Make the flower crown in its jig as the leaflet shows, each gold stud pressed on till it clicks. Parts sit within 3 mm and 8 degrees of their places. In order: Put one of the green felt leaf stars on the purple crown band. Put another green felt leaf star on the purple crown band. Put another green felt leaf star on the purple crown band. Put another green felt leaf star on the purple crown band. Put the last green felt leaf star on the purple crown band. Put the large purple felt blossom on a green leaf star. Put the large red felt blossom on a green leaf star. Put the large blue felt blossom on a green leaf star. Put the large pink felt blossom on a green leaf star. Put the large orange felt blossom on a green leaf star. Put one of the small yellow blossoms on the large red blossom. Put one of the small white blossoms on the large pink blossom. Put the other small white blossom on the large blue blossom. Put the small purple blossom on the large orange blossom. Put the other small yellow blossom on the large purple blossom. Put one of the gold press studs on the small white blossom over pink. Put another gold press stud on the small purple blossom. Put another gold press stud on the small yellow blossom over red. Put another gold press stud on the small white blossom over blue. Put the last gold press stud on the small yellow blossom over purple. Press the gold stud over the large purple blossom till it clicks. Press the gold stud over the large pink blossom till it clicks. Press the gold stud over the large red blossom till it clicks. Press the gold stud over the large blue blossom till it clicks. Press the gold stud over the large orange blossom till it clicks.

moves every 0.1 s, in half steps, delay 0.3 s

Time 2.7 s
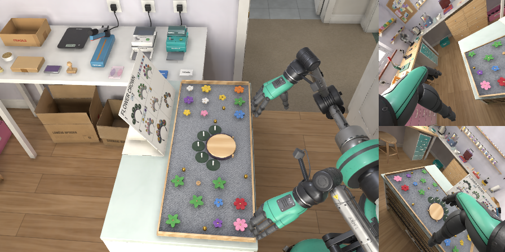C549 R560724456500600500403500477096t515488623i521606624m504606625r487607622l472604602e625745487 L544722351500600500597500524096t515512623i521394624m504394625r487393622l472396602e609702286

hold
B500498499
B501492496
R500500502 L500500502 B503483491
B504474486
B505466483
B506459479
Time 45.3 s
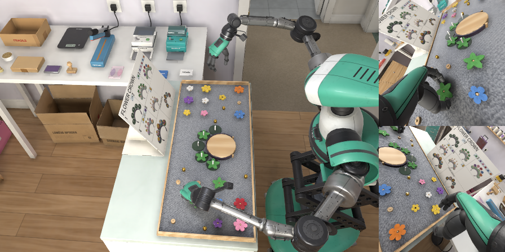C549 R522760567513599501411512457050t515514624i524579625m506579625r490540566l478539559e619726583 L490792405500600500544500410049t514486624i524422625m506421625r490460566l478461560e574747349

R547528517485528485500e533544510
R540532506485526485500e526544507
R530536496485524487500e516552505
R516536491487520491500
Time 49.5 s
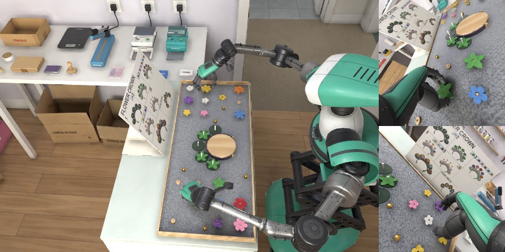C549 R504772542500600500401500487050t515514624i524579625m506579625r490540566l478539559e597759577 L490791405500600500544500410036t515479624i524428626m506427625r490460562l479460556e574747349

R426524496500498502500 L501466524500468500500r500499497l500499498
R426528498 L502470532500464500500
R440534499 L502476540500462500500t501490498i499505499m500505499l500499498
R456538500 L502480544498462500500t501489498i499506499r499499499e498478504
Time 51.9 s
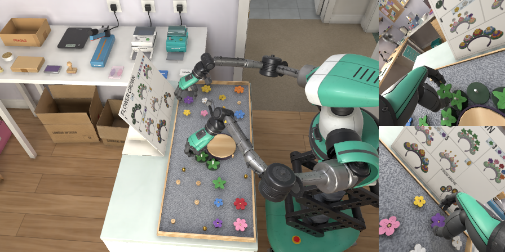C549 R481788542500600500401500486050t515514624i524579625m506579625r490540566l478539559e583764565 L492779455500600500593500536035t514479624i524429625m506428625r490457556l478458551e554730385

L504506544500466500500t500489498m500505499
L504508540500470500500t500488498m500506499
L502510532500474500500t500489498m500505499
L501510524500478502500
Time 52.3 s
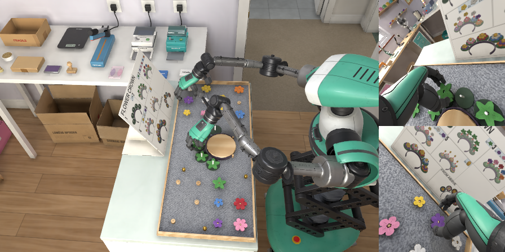C549 R481788542500600500401500486050t515514624i524579625m506579625r490540566l478539559e583764565 L492779465500600500581500559035t516479624i524429625m506428625r490457556l478458551e551731401

L501514516498486502500e504504534
L500518508498492500500
L500516504500496500500
L502514500
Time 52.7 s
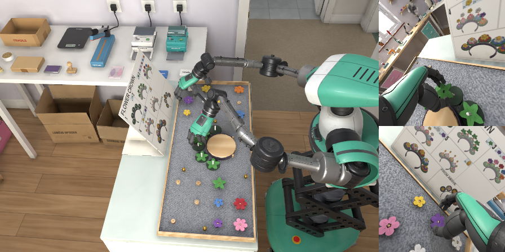C549 R481788542500600500401500486050t515514624i524579625m506579625r490540566l478539559e583764565 L493782471499600500568500573035t515479624i524429625m506428625r490457556l478458551e551733413

L500508500
hold
L500500500
hold
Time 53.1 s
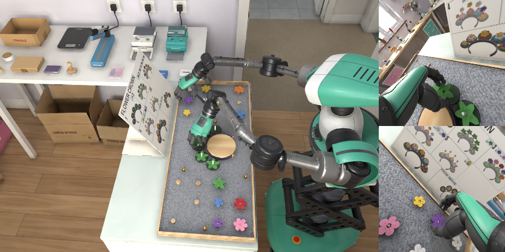C549 R481788542500600500401500486050t515514624i524579625m506579625r490540566l478539559e583764565 L493785472500600500566501575035t515479624i524429625m506428625r490457556l478458551e551734416

hold
hold
hold
R502498500
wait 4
L500502502
hold
L502504502
L500504502
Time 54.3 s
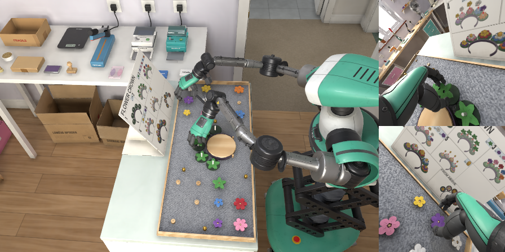C549 R481788542500600500401500486050t515514624i524579625m506579625r490540566l478539559e583764565 L493785472499600500567501575035t515479624i524429625m506428625r490457556l478458551e551734416

L500506500
L500506500
L502508500
L502508500
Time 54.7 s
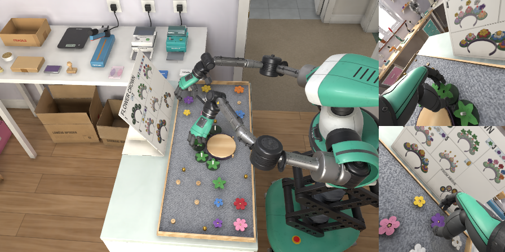C549 R481788542500600500401500486050t515514624i524579625m506579625r490540566l478539559e583764565 L493786473499600500567501575035t515479624i524429625m506428625r490457556l478458551e551735417

L500510498
L500510500
L502510500
L502508500
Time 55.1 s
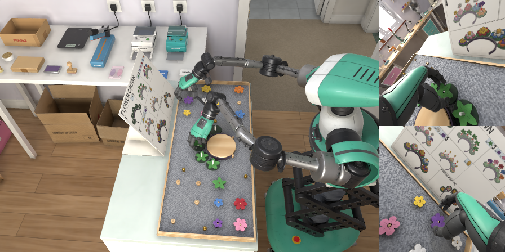C549 R481788542500600500401500486050t515514624i524579625m506579625r490540566l478539559e583764565 L493788473499600500567501575035t515479624i524429625m506428625r490457556l478458551e551736417

L500508500
L500506500
hold
hold
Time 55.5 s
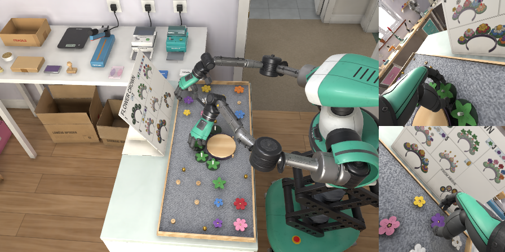C549 R481788542500600500401500486050t515514624i524579625m506579625r490540566l478539559e583764565 L493790473499600500567501575035t515479624i524429625m506428625r490457556l478458551e551737416

hold
Lt500495499i499503499m500503499
Lt500499500i500501500m500501500
Lt500501500i500499500m500499500
Lt500501500i500498500m500498500
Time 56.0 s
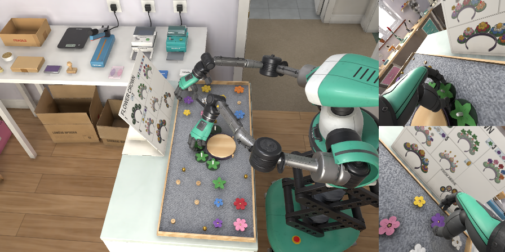C549 R481788542500600500401500486050t515514624i524579625m506579625r490540566l478539559e583764565 L493791473499600500567501575035t515479624i524429625m506428625r490457556l478458551e551737417

Lt500502500i500497500m500497500
Lt500503500i500497500m500497500
Lt500507500i500492500m500492500r500500503l500501503
Lr500501504
Lm500496500r500502507l501502506
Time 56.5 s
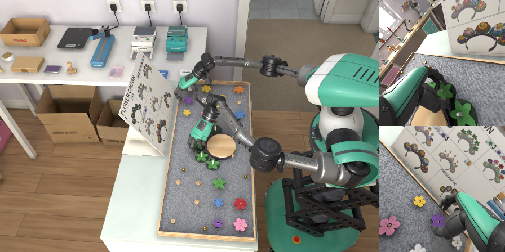C549 R481788542500600500401500486050t515514624i524579625m506579625r490540566l478539559e583764565 L493791473499600500567501575040t515481624i524426625m506426626r490457556l478458551e551737417

Ll500501503
Lr499499503l500500503
Lr500500502l500500502
L500494500i499500500r500500502
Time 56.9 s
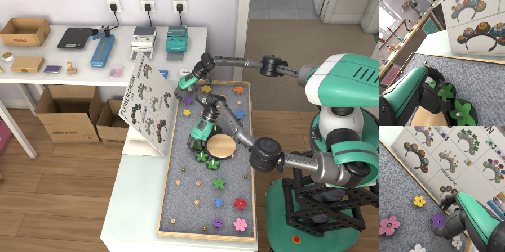C549 R481788542500600500401500486050t515514624i524579625m506579625r490540566l478539559e583764565 L493791473499600500567501575054t515488624i524419625m506419626r490459560l478460555e551737417

L500480500
L504466496500504500500r500501501l501500501
L507454488500512500500r500501501
L511456475500522500500e501466448
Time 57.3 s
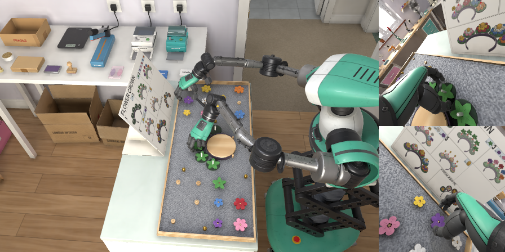C549 R481788542500600500401500486050t515514624i524579625m506579625r490540566l478539559e583764565 L492790473499600500567501575055t515488624i524418625m506419626r490459565l478460558e551737417

R500498498 L514462461502532500500l500501501
L519476451500536498500
L521486445500536498500
L523492445500536500500
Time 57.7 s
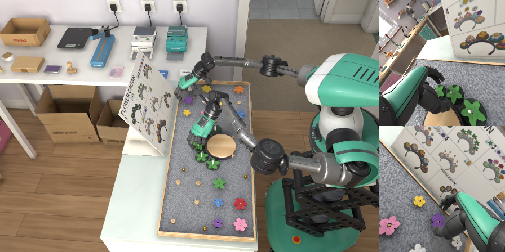C549 R481788542500600500401500486050t515514624i524579625m506579625r490540566l478539559e583764565 L494782469499600500575501566055t515488624i523418625m506419626r490460566l479460559e551732411

L523496445500536500500
L523500445500536498500
L523500445500536498500e529504414
L523500445500536500500e535504416
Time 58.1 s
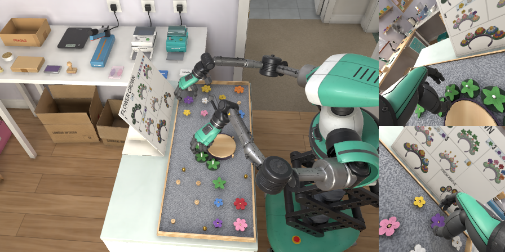C549 R481788542500600500401500486050t515514624i524579625m506579625r490540566l478539559e583764565 L499779458499600500590501544055t515488624i523418625m506419626r490460566l479461560e552729391

L523500445500536500500e542504418
L523500445500536498500
L523498445502536498500
L523502445502536498500
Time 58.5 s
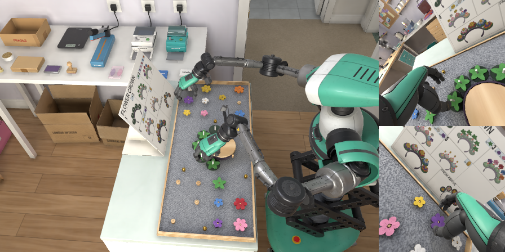C549 R481788542500600500401500486050t515514624i524579625m506579625r490540566l478539559e583764565 L503779446499600500598501518055t515488624i523418625m506419626r490460566l479461560e559730372

L523506445500534500500
L521510449500534500500
L517516453500532500500
L514522463500528498500
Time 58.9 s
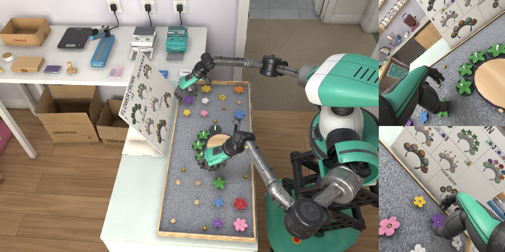C549 R481788542500600500401500486050t515514624i524579625m506579625r490540566l478539559e583764565 L508779434500600501600500492055t515488624i523418625m506419626r490460566l479461560e569734356

L511524473500524498500
L507524484500518500500
L503524490500510500500
L504524496500506500500
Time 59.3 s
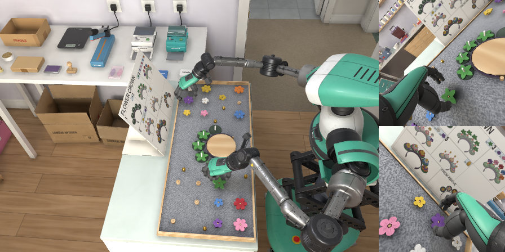C549 R481788542500600500401500486050t515514624i524579625m506579625r490540566l478539559e583764565 L512783425500600500595500470055t515488624i523418625m506419626r490460566l479461560e580739345

L502524500500502500500
L500522500
L500516500
L500510500
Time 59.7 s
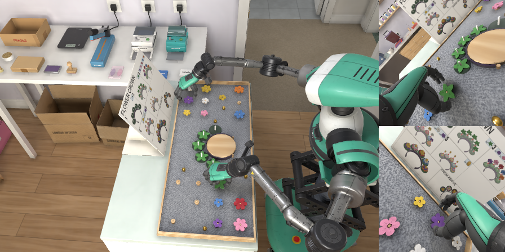C549 R481788542500600500401500486050t515514624i524579625m506579625r490540566l478539559e583764565 L513788423500600500593500462055t515488624i523418625m506419626r490460566l479461560e583741343

hold
hold
hold
hold
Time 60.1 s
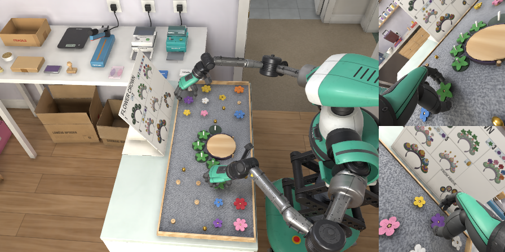C549 R481788542500600500401500486050t515514624i524579625m506579625r490540566l478539559e583764565 L512792423500600500593500463055t515488624i523418625m506419626r490460566l479461560e583742343

hold
Lt500495500i500505500m500505500
hold
Lt500495500i500505500m500506500
Lt500496500i500505500m500506500
Lt500496500i500505500m500506500
Lt500496500i500505500m500503500
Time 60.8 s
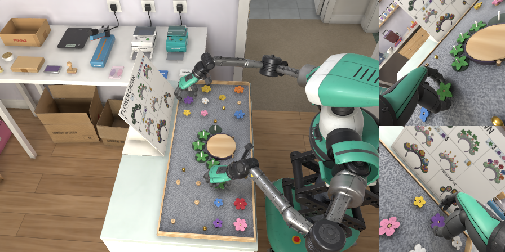C549 R481788542500600500401500486050t515514624i524579625m506579625r490540566l478539559e583764565 L513792423500600500593500463046t515484624i523423625m506423626r490460566l479461560e583742343

Lt500496500i500499500m501500499
Lt500500499i500501500m501502499
Lt500495499i500504499m500505498r500500499l500500499
Lt501490498i499507499m500508498r500500497l501500497
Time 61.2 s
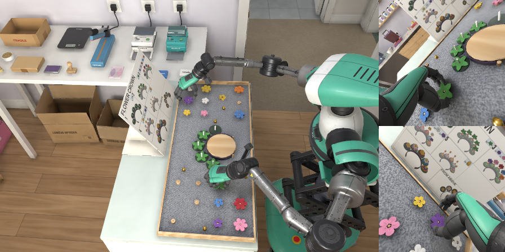C549 R481788542500600500401500486050t515514624i524579625m506579625r490540566l478539559e583764565 L512792423500600500593500463039t515480625i524427626m506427626r490460566l479461560e583742343

hold
Lr500500497l501499497
L502492500t501492499r500500497l501500497
L502478500t501491499r500500497l500500498
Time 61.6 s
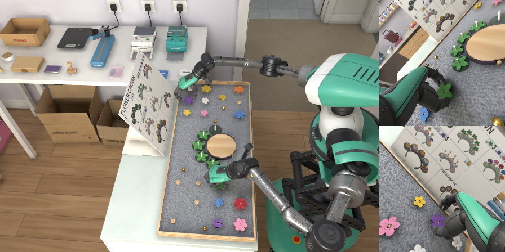C549 R481788542500600500401500486050t515514624i524579625m506579625r490540566l478539559e583764565 L512792423500600500593500463036t515479624i524427625m506428625r490460564l479461558e583742343

L501458514t501490498i499507499m500507498r500500497l500500498e492478506
R502498500 L500440536t500488498r500500497l500500498
L500442564l500499498
L499462590500502500500r500499498l500499498
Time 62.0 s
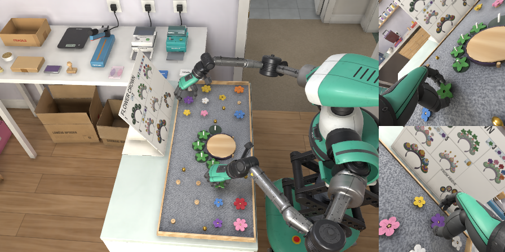C549 R481788542500600500401500486050t515514624i524579625m506579625r490540566l478539559e583764565 L512789424500600500593500463036t515479624i524428625m506429625r491460561l479461555e583742343

L500482604t501488498
L500494610e434474576
L500498612r499499499l500499499
L500498612
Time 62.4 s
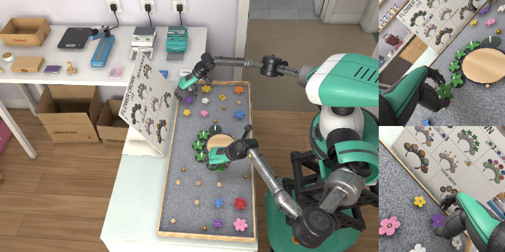C549 R481788542500600500401500486050t515514624i524579625m506579625r490540566l478539559e583764565 L512779439500600500592500462036t515479624i524428625m506429625r491460558l479460552e574736350

L500498612500502500500t501486497r499499499l500499499
L500500610r500498499e457488596
L502500606e467486594
L502500600t501487497m500507498e475492590
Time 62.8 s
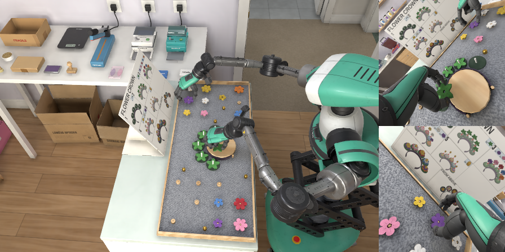C549 R481788542500600500401500486050t515514624i524579625m506579625r490540566l478539559e583764565 L512779463500600500592500462036t515479624i524428625m506429625r490459557l478459551e561732368

L501504588500502502500e482498579
L500508572
L501516552
L500524532
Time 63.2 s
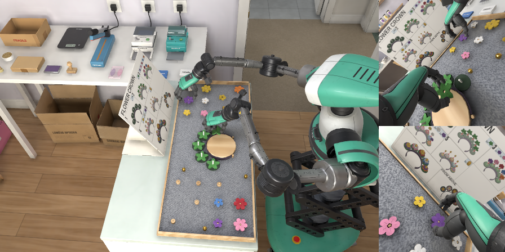C549 R481788542500600500401500486050t515514624i524579625m506579625r490540566l478539559e583764565 L513779485501600500592499461035t515479624i524428625m506429625r490457556l478458551e553730388

L499522516
L500518506
L500512500
hold
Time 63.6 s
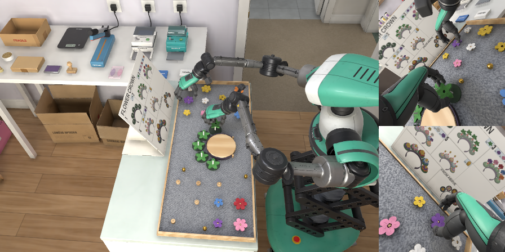C549 R481788542500600500401500486050t515514624i524579625m506579625r490540566l478539559e583764565 L512783495500600499592499460035t515479624i524428625m506429625r490457556l478458551e551731400

hold
L502498500
hold
hold
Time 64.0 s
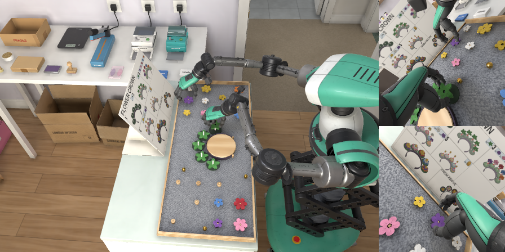C549 R481788542500600500401500486050t515514624i524579625m506579625r490540566l478539559e583764565 L512785495500600500592500460035t515479624i524428625m506429625r490457556l478458551e551732401

hold
R502500502 L500500500
R502500506 L498500502
R503502510 L498502502
R503504512500502500500 L500502502
R503504510 L500504500
R502504508 L500504500
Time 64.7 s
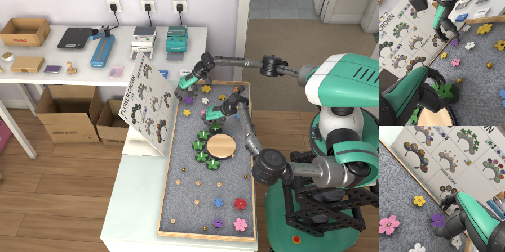C549 R482788543500600500401500486050t515514624i524579625m506579625r490540566l478539559e583764566 L512785495500600500592500460035t515479624i524428625m506429625r490457556l478458551e551732401

R502508506
R500510506500502500500 L500502500
R500510504 L502504500
R500512502 L502504500
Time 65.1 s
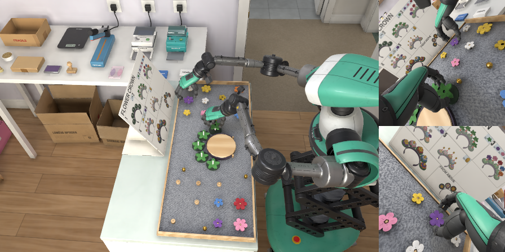C549 R482789545500600500401500487050t515514624i524579625m506579625r490540566l478539559e584764566 L512786496500600500592500460035t515479624i524428625m506429625r490457556l478458551e550733401

R502512500 L500504500
R502508500 L500506498
R500506500 L500508500
L500510500
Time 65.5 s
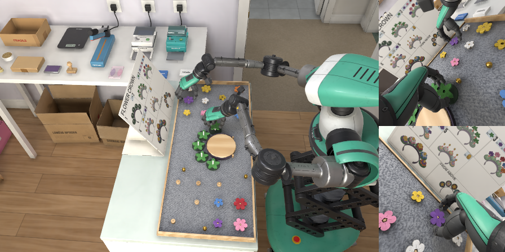C549 R482792545500600500401500488050t515514624i524579625m506579625r490540566l478539559e585765567 L512787496500600500592500460035t515479624i524428625m506429625r490457556l478458551e550733401

R500502498 L502510500
L502510500t502487498m499506499
L500508500
L500508500
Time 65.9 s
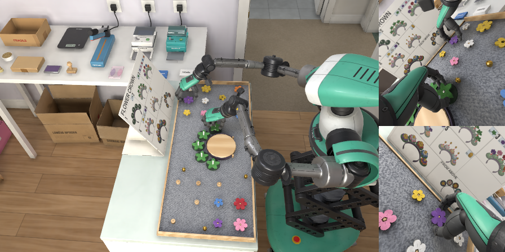C549 R482793545500600500401500488050t515514624i524579625m506579625r490540566l478539559e585766567 L512789496500600500592500460035t515479624i524428625m506429625r490457556l478458551e550734401

L500508500
hold
hold
hold
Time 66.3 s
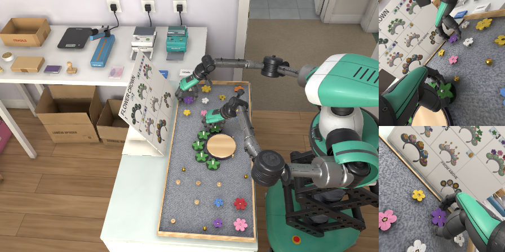C549 R482793545500600500401500488050t515514624i524579625m506579625r490540566l478539559e585766567 L512791496500600500592500460035t516478624i523428625m505429626r490457556l478458551e550735401

Rt500505500i500495500m500495500 Lt500494499i500504499m500503499
Lt500501500i500501500m500501500
Rt500505500i500495500m500495500 Li500499500m500499500
Rt500504500i500494500m500495500 Lt500501500i500498500m500498500
Rt500501500i499499500m500499500 Lt500501500i500497500m500497500
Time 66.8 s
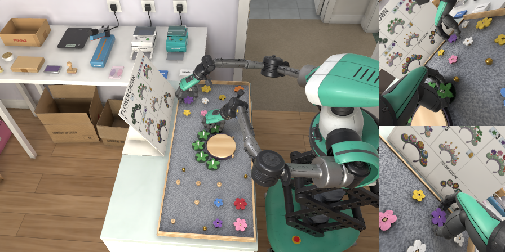C549 R482793545500600500401500488045t515517624i524577626m506577625r490540566l478539559e585766567 L512791496500600500592500460036t516479624i524428625m505429626r490457556l478458551e550735401

Rt501507499i499498499m500498499r500500499 Lt500502500i500497500m500497500
Rt501513498i499496499m500496499r500500497l501500497 Lt500506500i500495500m500494500r500501504l500501503
Rt501515497i499493499m500494498 Lt500504500m501495500
Rr500500497 Li500498500r500503504l501502506
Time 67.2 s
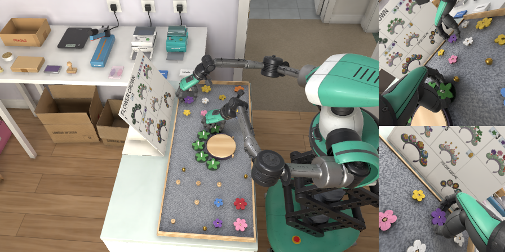C549 R482793545500600500401500488042t515517625i524574626m506574625r490540566l478539559e585766567 L512791496500600500592500460041t516481624i524425626m505426626r490457556l478458551e550735401

Rt501514497i499491498m500492498r500500497l501501498 Lt499500500r500501505l500501503
R500492500l501501498 L500492500r500501505l500500503
R502480500r500500497l500500498 L500478500r500500504l500500502e504484496
R503460490i500493499l500500498 L503460490e505476488
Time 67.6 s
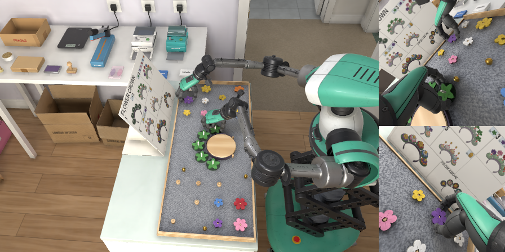C549 R482793545500600500401500488039t515520624i523574626m506574625r490540562l479539556e585766567 L512791496500600500592500460049t516485624i524421625m506421626r490460561l478460556e550735401

R509440475500502500500r500501497l500500498e492474500 L507446474500502500500l501500502e508474471
R515438449500504500500 L511448447500504500500r500500501e511476445
R524452423500506500500l500501498 L517462417500504500500
R529474402500508500500 L522480395500506500500l500501501
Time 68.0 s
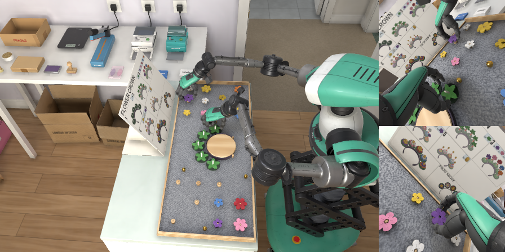C549 R482787544500600500401500488039t515519624i524573625m506574625r490540559l479540554e584764567 L512786494500600500592500460049t515485624i524421625m506421626r490460565l478461558e550733400

R528490396500508498500r500501499 L524494387
R528498396500506498500 L524500387500506498500e544510389
R530500398500506500500 L524502389500506498500e554510393
R530500398500506500500r499501499l500501499 L524500389500506498500e564512396
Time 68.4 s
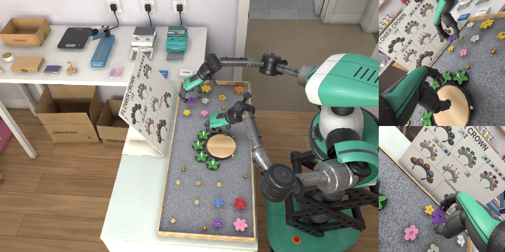C549 R487779527499600500400499493039t515519624i524573625m507574625r490541557l478541551e582761565 L516779476499600500590501457049t515485624i524421625m506421626r490460566l479461560e554730384

R530498398500506498500 L524500387500506498500
R530498396500506498500 L524500387498506498500
R528498396500506500500 L522502387498506500500
R528500398500506500500 L522502389500506500500
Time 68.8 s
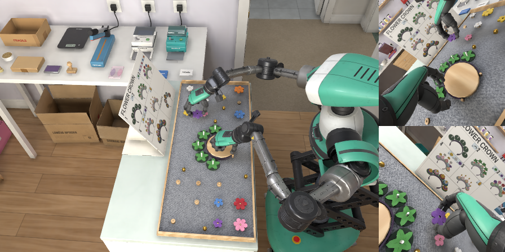C549 R493779505500600500400500498039t515519624i524573625m507574625r490542556l478542551e577762559 L521779453500600501588501453049t515485624i524421625m506421626r490460566l479461560e565732361

R530500398500506500500 L524500389500506498500
R530500398500506500500e468490436 L524500391500506498500
R528498398500506500500 L522502395
R527500402500506500500 L519506407498504500500
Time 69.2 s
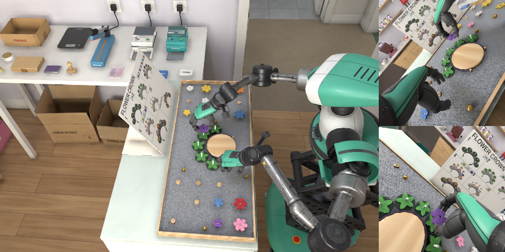C549 R499779483500600500400500502039t515519624i524573625m507574625r490542556l478542550e570763548 L526779429499600501586501450049t515485624i524421625m506421626r490460566l479461560e584739342

R527504408500506500500e477470439 L518514421498504500500
R522508423500506500500e481452455 L513522441500504498500
R519512439500504500500e488466461 L508528464
R514520455500504500500e494492466 L503528484
